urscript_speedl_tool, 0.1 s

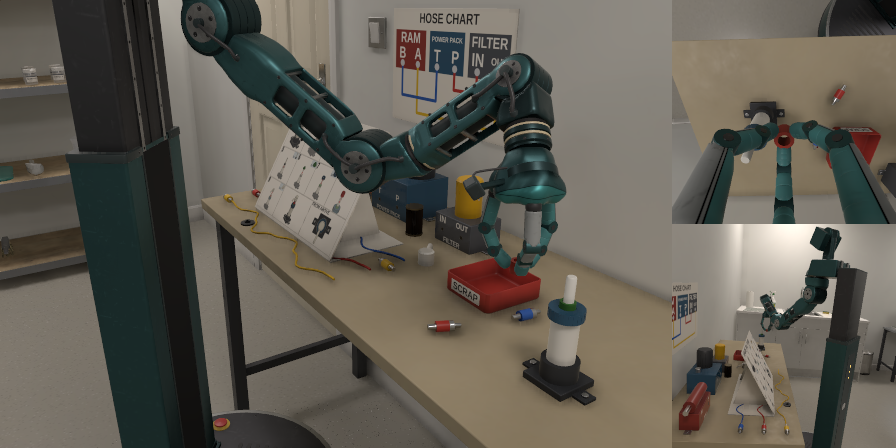R 246 344 746, -1 100 0, 3 0 100, 18, tips 0 -16 152, 14 8 152, -17 10 153. Base. Camera 527, -1 36 93, 100 2 0

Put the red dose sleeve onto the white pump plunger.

speedl(in_tool([-0.158, -0.065, -0.059, -0.01, 0.00, -0.08]), a=5)
rq_move(249)
set_thumb([0.000, 0.000, 0.000])
set_index([0.000, 0.000, 0.000])
set_middle([0.000, 0.000, 0.000])
set_base([0.000, 0.000, 0.00])
